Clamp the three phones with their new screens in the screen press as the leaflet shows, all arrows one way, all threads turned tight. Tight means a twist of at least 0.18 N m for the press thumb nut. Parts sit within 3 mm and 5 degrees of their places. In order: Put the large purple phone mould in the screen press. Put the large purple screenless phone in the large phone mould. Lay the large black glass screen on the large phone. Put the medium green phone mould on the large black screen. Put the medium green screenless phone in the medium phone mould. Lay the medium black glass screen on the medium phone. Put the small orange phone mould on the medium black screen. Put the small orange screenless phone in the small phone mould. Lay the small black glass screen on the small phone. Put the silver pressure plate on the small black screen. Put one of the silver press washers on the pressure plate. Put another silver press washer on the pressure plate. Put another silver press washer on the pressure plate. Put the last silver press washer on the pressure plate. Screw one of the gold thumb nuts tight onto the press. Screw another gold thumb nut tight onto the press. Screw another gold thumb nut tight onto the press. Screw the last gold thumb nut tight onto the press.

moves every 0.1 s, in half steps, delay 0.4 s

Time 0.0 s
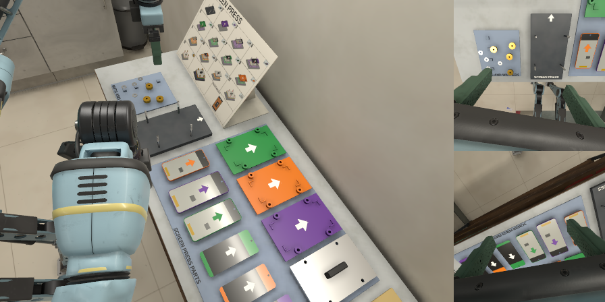C557 R464642318500600501476499597110e466601242 L463628414500600500525500403110e389584434

hold
B503500505
B509501518
B518503534
B527504549
B533505560
B536506567
B536506568
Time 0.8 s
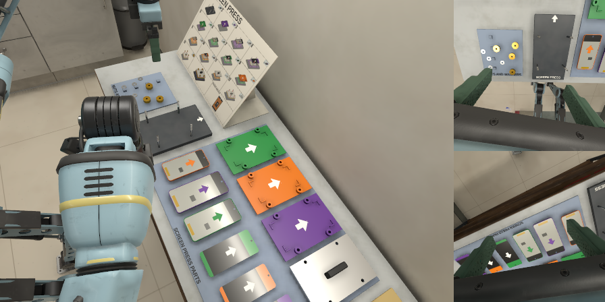C557 R465642322500600501473499596110e469601245 L461628418500600500529501404110e388584435

B533505563
B528504553
B521503540
B513502524
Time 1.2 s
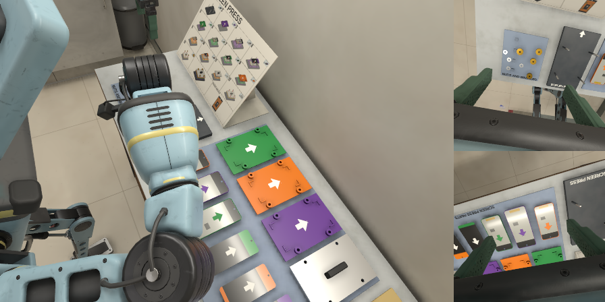C557 R475642352500600501453499589110e495601279 L451628445500600500548500412110e374584447

hold
hold
hold
hold
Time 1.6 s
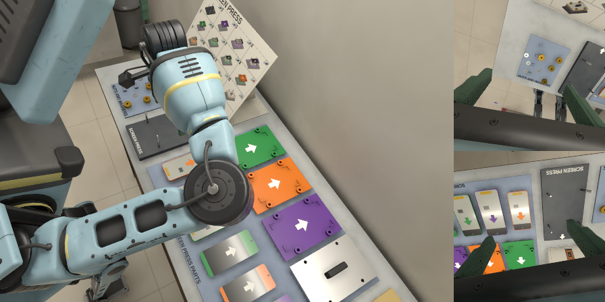C557 R478642371500600500443500582110e507601301 L442629460500600500558500419110e365584452

hold
hold
hold
L496498501500498500500
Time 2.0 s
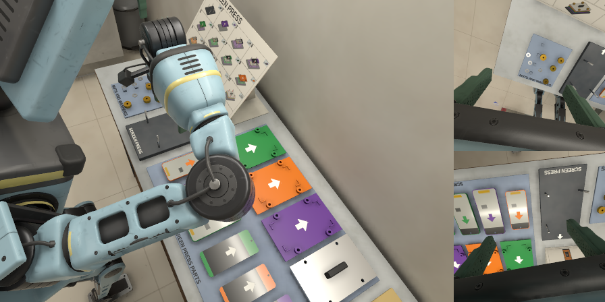C557 R477642370500600501443499582110e507601301 L441628459500600500558500419110e365584452

L494496505502496499500
L489494509502494499500
L485492513502492499500
L481490514502490496500e478492496
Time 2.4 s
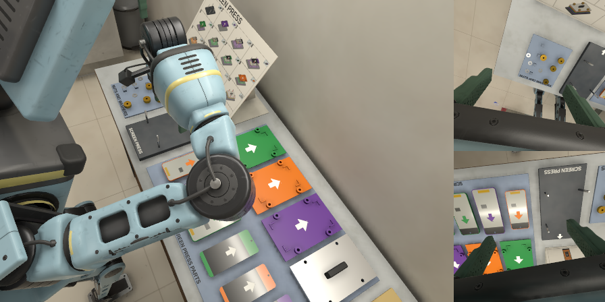C557 R477642371500600501443499582110e507601301 L441628460500600500558500419110e366584452

L478488517502488496500e473490494
L472488519502488496500e469492495
L469488522502486496500e465494496
L466486525503482495500e462494496
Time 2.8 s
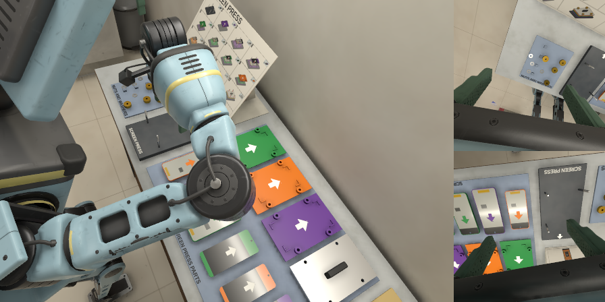C557 R477642371500600501443499582110e507601301 L439627462501600501563501422110e363584452

L463486525503480495500e458496494
L459486526502480493500e455498494
L454488527501478492500e451500493
L452488527501476492500e448502492
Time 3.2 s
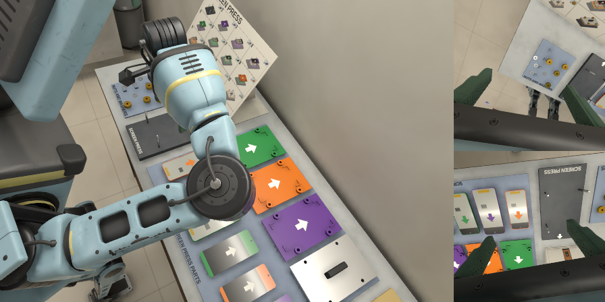C557 R477642371500600501443499582110e507601301 L433624466504600503570499429110e356582451

L449492524498476491500e448506492
L450494522496476490500e445508492
L449498521495474488500e444514494
L448502519495474488500e442518492
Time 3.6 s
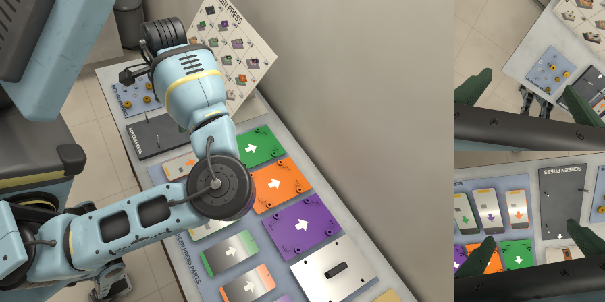C557 R477642371500600501443499582110e507601301 L422621473510599505582495443110e344582450

L449506518492476488500e444524494
L454508514491476487500e447528494
L458514510491476487500e447532494
L461520507488476486500e449536494
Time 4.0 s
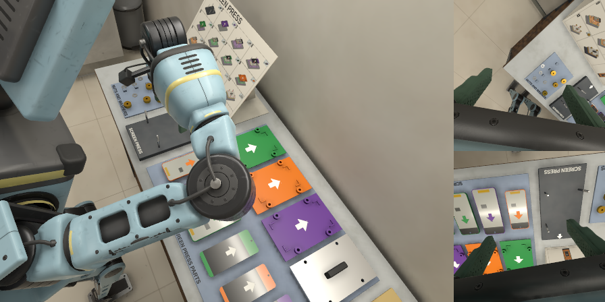C557 R477642371500600501443499582110e507601301 L413620477516599505590487457110e335584448

L467522502487478485500e454540496
L475526498485480483500e456546499
L482528495484482485500e462552502
L486532493482486486500e471550504
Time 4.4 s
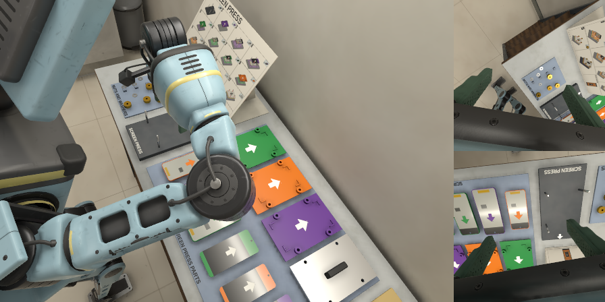C557 R477642371500600501443499582110e507601301 L402623480527596501594474478110e320592447

L491536492484490488500e476556506
L495538488486496491500
L497544487488504495500
L502546485489508496500e498552513
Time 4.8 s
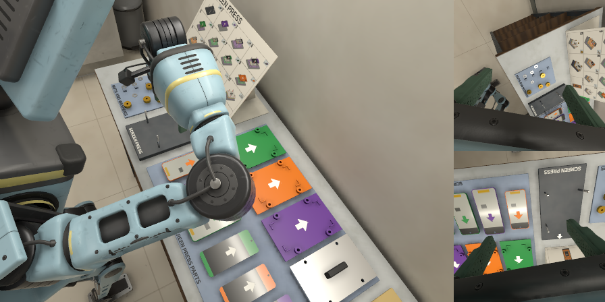C557 R477642371500600501443499582110e507601301 L398629479537593496592463493110e313600447

L508546482490512498500e502554514
L516544478493514498500e510552518
L522540473494516500500e517548520
L527536471494520500500e524544524
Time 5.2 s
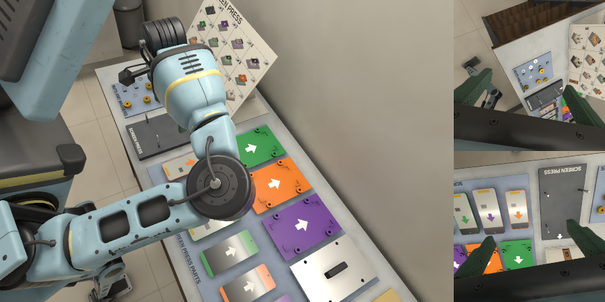C557 R477642371500600501443499582110e507601301 L397639476543589485590456498110e309615449

L533534468496522501500
L536528465498522501500
Re498500501 L539524463500522500500e535526522
L539518463501522502500e537514524
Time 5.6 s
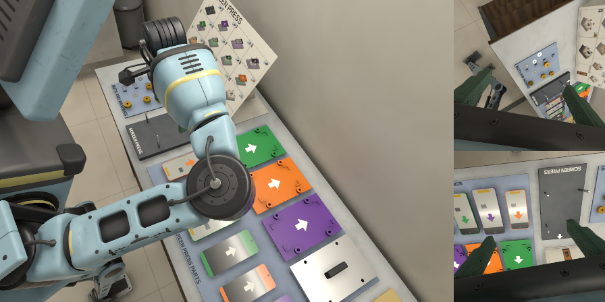C557 R477642371500600501443499582110e507601301 L401648471542588476588455489110e312625453

L539514460504524502500e543510521
L537514460505526503500e543504521
L536510463507524505500e547500520
L533504465510524505500e546494518
